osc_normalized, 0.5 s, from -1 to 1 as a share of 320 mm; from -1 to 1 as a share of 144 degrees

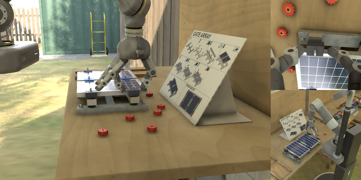R 530 6 90, -3 12 -99, -98 -21 0, 51, tips 0 -38 176, 30 124 158, 0 36 178, -30 118 163. Base. Camera 555 -1069 348, -2 97 -25, 100 1 -1

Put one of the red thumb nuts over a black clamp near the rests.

[0.064, -0.221, 0.046, -0.016, -0.009, 0.210, 0.45, 0.000, 0.014, 0.000, 0.000, 0.000, 0.000, 0.000, -0.018, 0.000, 0.000, 0.012, -0.014, 0.000, 0.000, 0.000]
